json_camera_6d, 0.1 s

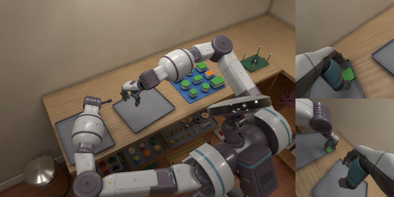R -91 12 1382, 1 65 76, -76 -48 43, 53, tips 21 21 153, 34 95 155, 9 95 154. L -329 91 1508, 1 65 76, 53 64 -56, 59, tips 21 -19 153, 34 -98 155, 9 -97 154. Base. Camera 1248, -1 -65 -76
{"right": {"position": [-0.091, 0.012, 1.382], "rotation": [-0.644, 0.584, -0.495, -0.765, -0.481, 0.428], "gripper": 0.053, "thumb": [0.021, 0.021, 0.153], "index": [0.034, 0.095, 0.155], "middle": [0.009, 0.095, 0.154]}, "left": {"position": [-0.329, 0.091, 1.508], "rotation": [0.847, -0.409, 0.340, 0.532, 0.637, -0.557], "gripper": 0.059, "thumb": [0.021, -0.019, 0.153], "index": [0.034, -0.098, 0.155], "middle": [0.009, -0.097, 0.154]}, "base": [0.000, 0.000, 0.000]}

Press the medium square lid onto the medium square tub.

{"right": {"position": [-0.091, 0.011, 1.382], "rotation": [-0.644, 0.584, -0.495, -0.765, -0.481, 0.428], "gripper": 0.054, "thumb": [0.021, 0.021, 0.153], "index": [0.034, 0.094, 0.155], "middle": [0.009, 0.095, 0.154]}, "left": {"position": [-0.330, 0.096, 1.518], "rotation": [0.852, -0.406, 0.331, 0.524, 0.643, -0.559], "gripper": 0.059, "thumb": [0.021, -0.018, 0.153], "index": [0.033, -0.097, 0.154], "middle": [0.009, -0.098, 0.155]}, "base": [0.000, 0.000, 0.000]}
